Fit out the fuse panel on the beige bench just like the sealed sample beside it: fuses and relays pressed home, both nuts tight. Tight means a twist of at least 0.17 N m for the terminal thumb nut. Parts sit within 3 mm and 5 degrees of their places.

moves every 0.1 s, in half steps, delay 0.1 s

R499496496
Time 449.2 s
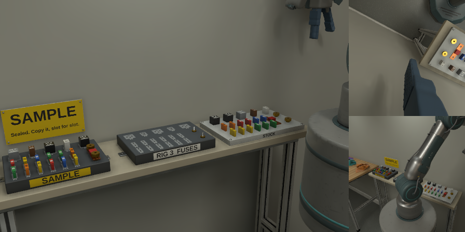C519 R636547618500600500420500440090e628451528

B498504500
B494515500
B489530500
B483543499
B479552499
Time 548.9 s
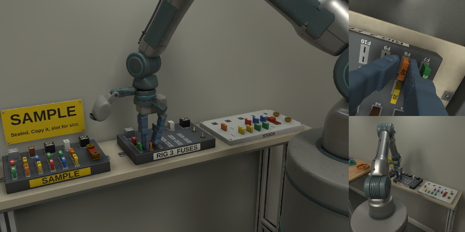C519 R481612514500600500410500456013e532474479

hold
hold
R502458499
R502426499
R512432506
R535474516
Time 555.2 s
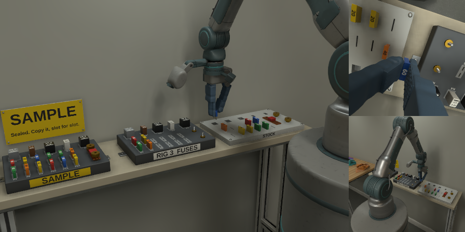C519 R526601549501600500410501456007e561464496

R396498448
R396498448
R396498448
R397498449
R397496449
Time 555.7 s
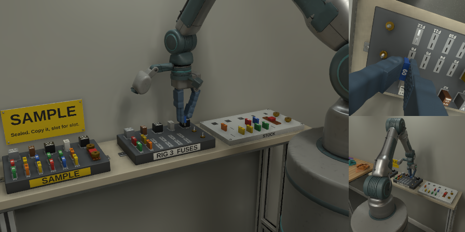C519 R502601537501600500410501456007e548467489

R399500451
R416512458
R436526468
R467534482
R488532494
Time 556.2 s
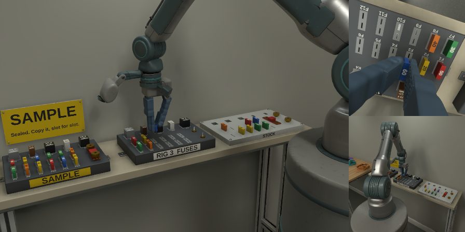C519 R482606527501600500410501456007e536474484

R503518500
R504506499
hold
hold
hold
hold
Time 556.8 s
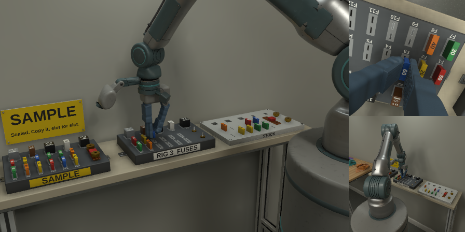C519 R483608527500600500410500456007e535476485

R503496500
R506496501
R507496502
hold
hold
R502498499
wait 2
R499498498
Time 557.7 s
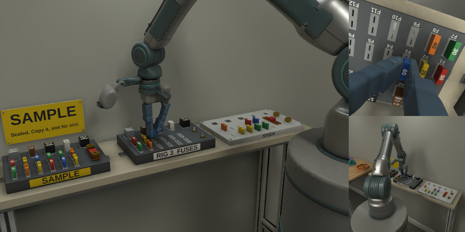C519 R483608528500600500410500456007e536475485

hold
R499500498
R502504499
R502510499
R504512499
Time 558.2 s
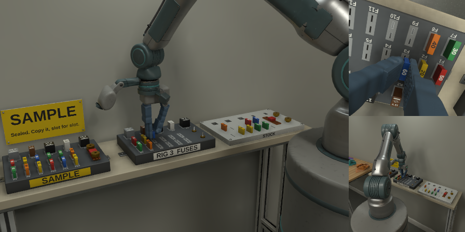C519 R483610528500600500410500456007e535476486

R502510499
hold
hold
R502516499
R502526499
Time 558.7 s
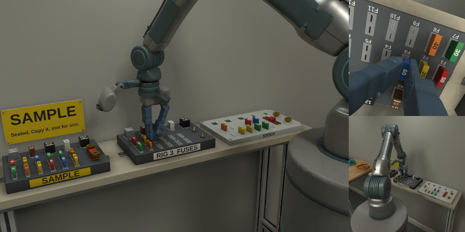C519 R483610528500600500410500456007e534477486

R502524499
hold
hold
hold
R499504498
R499498498500500500510
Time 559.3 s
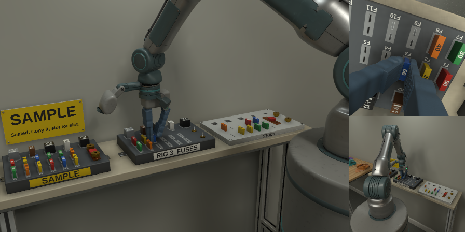C519 R483612528500600500410500456007e534478486

R499496498500500500506
R500496497
hold
hold
hold
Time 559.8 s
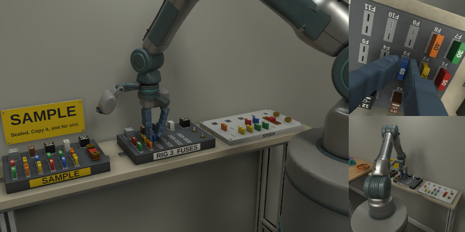C519 R482612527500600500410500456013e534478486

hold
R502460499
R504428499
R520434503
R543474508
R572498519
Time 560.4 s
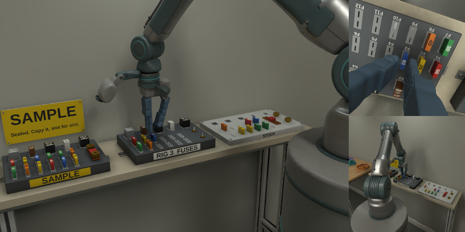C519 R485602528500600501410500456013e539471484

R595498527
R609496529
R610496528
R609498529
R609498529
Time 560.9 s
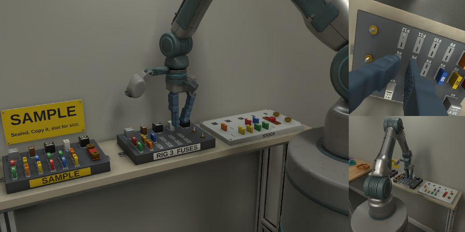C519 R508602535499600500410500456013e552464489

R609498529
R608498527
R608498527
R608500527
R608508527
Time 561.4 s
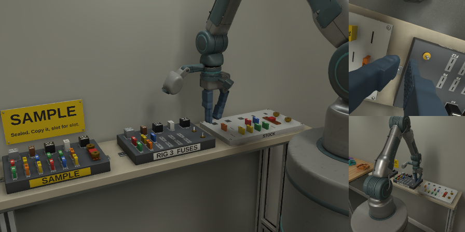C519 R538602544499600500410500456013e566460494

R602520526
R583530521
R558532514
R529520506
R510506500
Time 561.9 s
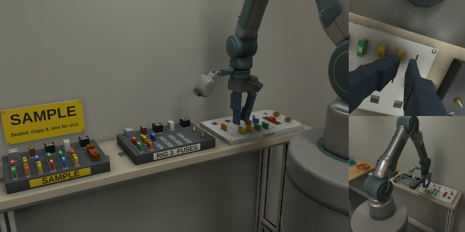C519 R556608549500600500410500456013e574463501

R500498497
R499498496500500500500
hold
hold
hold
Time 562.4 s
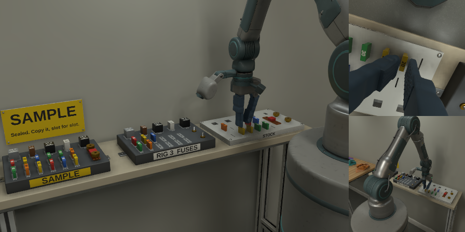C519 R557609549500600500410500456013e575463501

hold
hold
R498498497
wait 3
R500502500
R500508500
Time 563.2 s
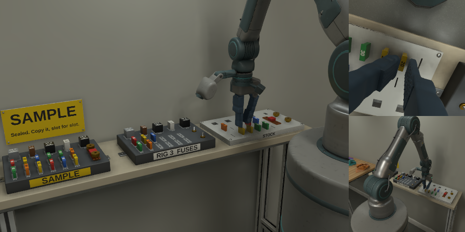C519 R556609549500600500410500456013e574463501

R500526500
R502538499
R504532499
R504514502
hold
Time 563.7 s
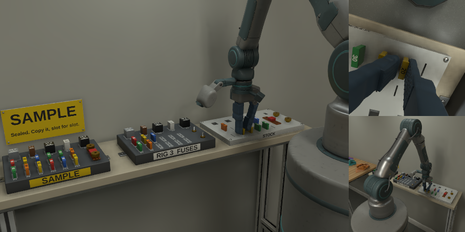C519 R557616549500600500410500456013e573468506

R500498497
hold
R500498497500500500487
hold
hold
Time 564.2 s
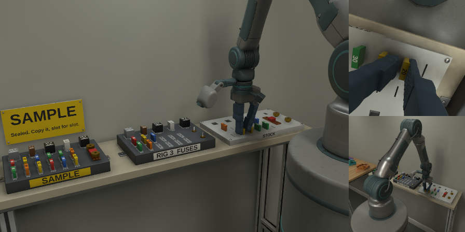C519 R557616549500600500410500456012e573468506

hold
hold
hold
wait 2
R500452497
R494412495
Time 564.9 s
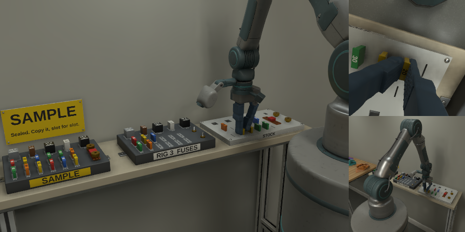C519 R557616549500600500410500456007e574466504

R470408483
R438442467
R408474457
R394490452
R390498450500500500500
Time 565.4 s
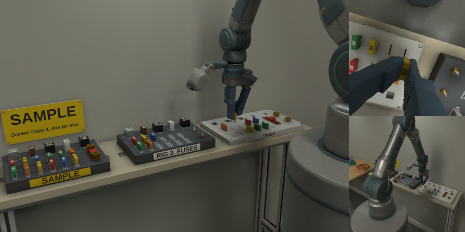C519 R543600543500600500410500456007e567458492

R392498449
R392498449
R392498449
R393498450
R393498450
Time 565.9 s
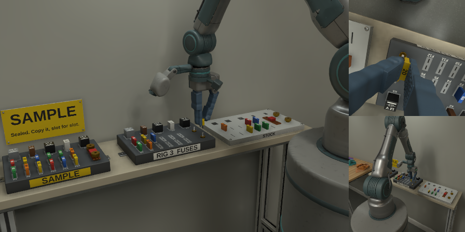C519 R516600530501600501410501456007e553461485

R393498450
R394500452
R412512459
R434526469
R465534484
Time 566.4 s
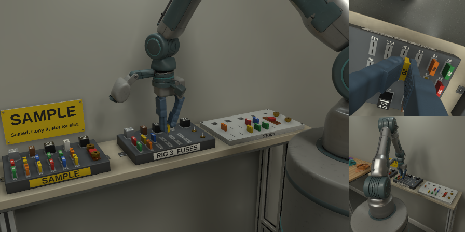C519 R491602518501600500410501456007e540467479

R489532496
R503518500
R504506499
hold
hold
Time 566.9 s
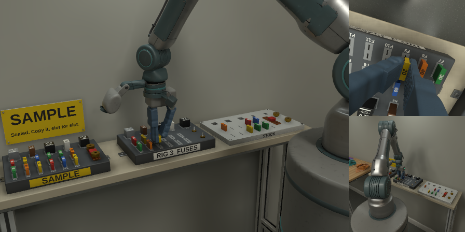C519 R487608517500600500410500456007e537470480

hold
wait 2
R506496501
hold
hold
R503498500
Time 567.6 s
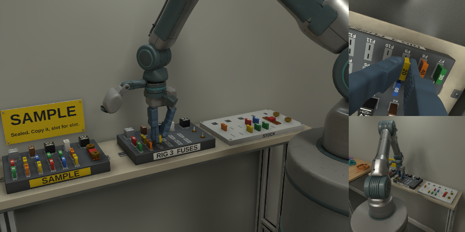C519 R488608517500600500410500456007e537470480

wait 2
R503500500
R503502500
R503510500
R503514500
R503510500
hold
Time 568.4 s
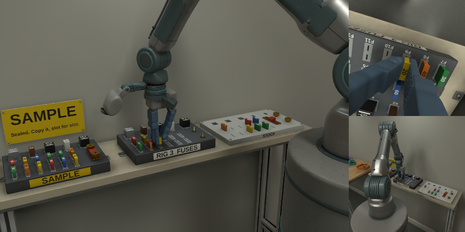C519 R488610517500600500410500456007e536471481

R503504500
hold
hold
R503512500
R503522500
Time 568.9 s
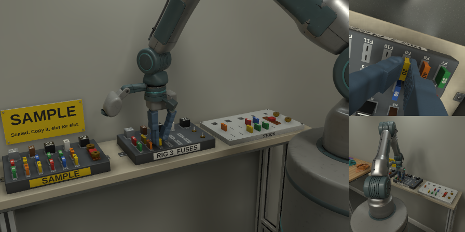C519 R488610517500600500410500456007e536472481

R503522500
hold
hold
R503504500
R503498500500500500510
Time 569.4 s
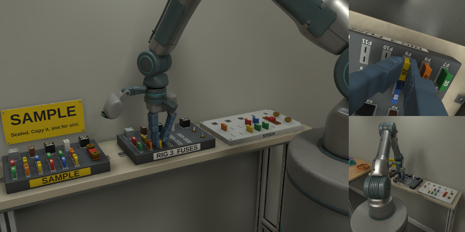C519 R488612517500600500410500456007e535473482

R503496500500500500506
hold
hold
hold
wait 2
R502460499
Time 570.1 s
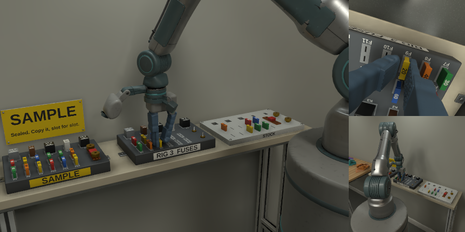C519 R488612518500600500410500456013e536473482

R504428499
R519434506
R542472516
R571498532
R591500542
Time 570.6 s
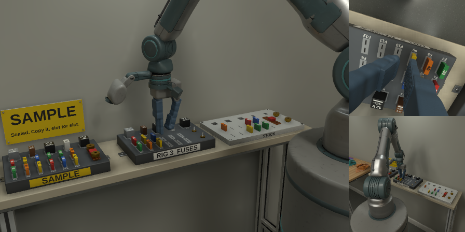C519 R495602521500600500410500456013e543465481

R603498545
R605496544
R605496544
R605498544
R603498545
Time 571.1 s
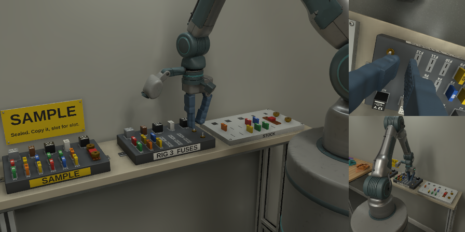C519 R523602534499600500410499456013e557461488

R603498545
R603498545
R603498545
R603498545
R602498543
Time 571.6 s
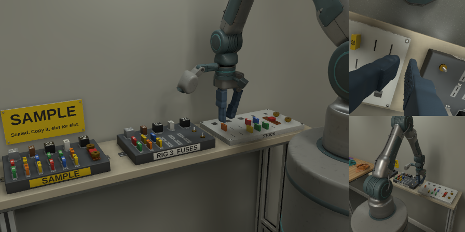C519 R549602546499600500410499456013e571459495

R602498543
R602498543
R601508545
R597520543
R580530533
